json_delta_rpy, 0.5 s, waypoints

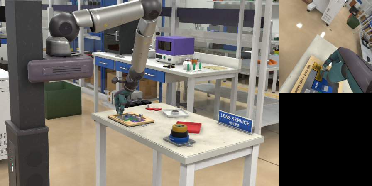R 420 194 29, -6 -5 -100, -2 100 -5, 1, tips 15 35 124, 16 57 125, 6 45 63, -10 43 56, -22 42 51. Base. Camera -517 -1449 544, 53 82 -22, 84 -53 2

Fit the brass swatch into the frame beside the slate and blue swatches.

{"arm": {"position": {"x": 0.0, "y": 0.0, "z": -1.7}, "grip": 0.11, "thumb": {"thumb_x": -0.1, "thumb_y": -7.6, "thumb_z": 0.1}, "index": {"index_x": -1.0, "index_y": 7.2, "index_z": -0.1}, "middle": {"middle_x": 0.0, "middle_y": -0.5, "middle_z": 2.4}, "ring": {"ring_x": -0.1, "ring_y": -0.9, "ring_z": 2.0}, "little": {"little_x": 0.2, "little_y": -0.5, "little_z": 1.5}}, "base": {"forward": 0.0, "left": 0.1, "turn_left": 0.0}}
